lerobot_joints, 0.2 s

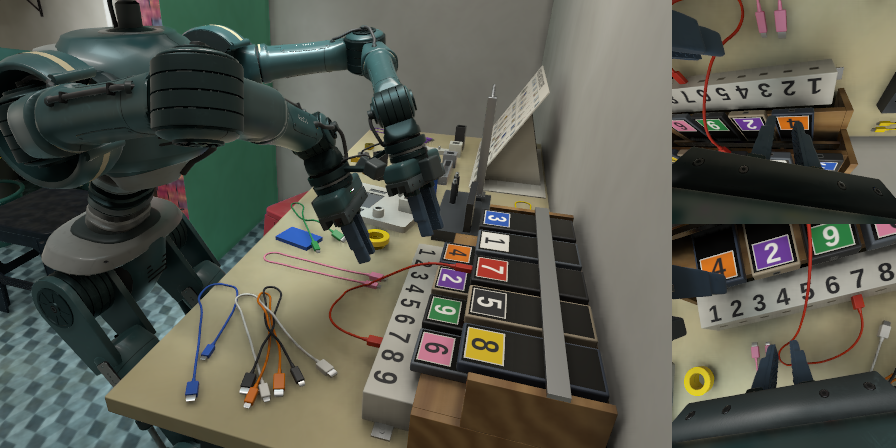R joints 106 17 -114 113 69 -71 102, 444 -25 95, 44 0 -90, 0 -100 0, 18. L joints 98 26 -102 97 -105 64 -126, 541 45 126, 40 -16 -90, 37 93 0, 24. Torso joints 348. Base. Camera 620 -718 503, -28 85 -45, 95 31 1
{"right_j1.pos": 105.5, "right_j2.pos": 17.1, "right_j3.pos": -113.5, "right_j4.pos": 113.5, "right_j5.pos": 69.3, "right_j6.pos": -70.5, "right_j7.pos": 102.0, "right_grip.pos": 16, "left_j1.pos": 98.4, "left_j2.pos": 26.2, "left_j3.pos": -102.5, "left_j4.pos": 97.0, "left_j5.pos": -104.5, "left_j6.pos": 64.1, "left_j7.pos": -125.8, "left_grip.pos": 22, "t1.pos": 348.1, "forward.pos": 0.0, "left.pos": 0.0, "turn_left.pos": 0.0}

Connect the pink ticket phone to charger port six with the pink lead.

{"right_j1.pos": 101.4, "right_j2.pos": 8.9, "right_j3.pos": -114.0, "right_j4.pos": 108.8, "right_j5.pos": 67.1, "right_j6.pos": -73.3, "right_j7.pos": 111.8, "right_grip.pos": 16, "left_j1.pos": 97.1, "left_j2.pos": 32.6, "left_j3.pos": -104.3, "left_j4.pos": 104.7, "left_j5.pos": -107.8, "left_j6.pos": 61.9, "left_j7.pos": -126.0, "left_grip.pos": 22, "t1.pos": 348.2, "forward.pos": 0.0, "left.pos": 0.0, "turn_left.pos": 0.0}
